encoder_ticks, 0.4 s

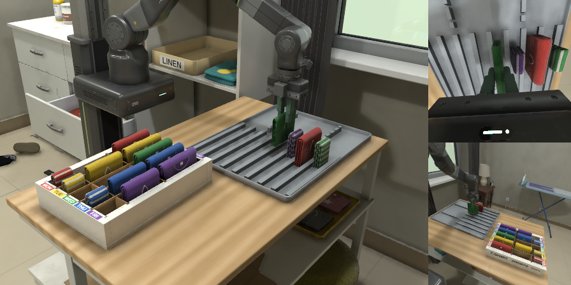R joints -13 57 62 0 61 102, 687 79 121, 0 0 -100, 100 1 0, 16. Torso joints 471. Base. Camera 1324 -944 638, -59 66 -45, 74 67 1
1899,2701,2751,2048,2738,3211,16,471,0,0,2048

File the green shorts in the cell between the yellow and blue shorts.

1935,2614,2758,2048,2819,3176,11,471,0,0,2048
